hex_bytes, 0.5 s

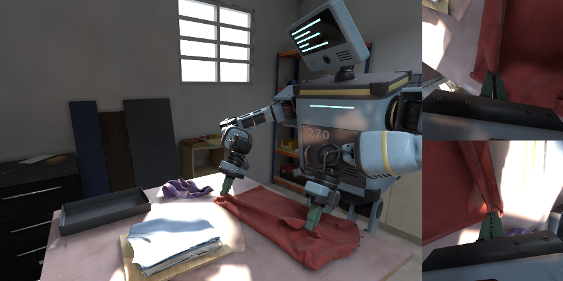R 48 407 826, -35 90 -25, -75 -43 -50, 3. L 280 383 555, -35 91 -24, 76 42 49, 5. Base. Camera 1330, 0 22 98, 100 2 0

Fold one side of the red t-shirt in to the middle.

7FE75E8816A67FC7FCFFF7FF9549439388027F7F14800800800
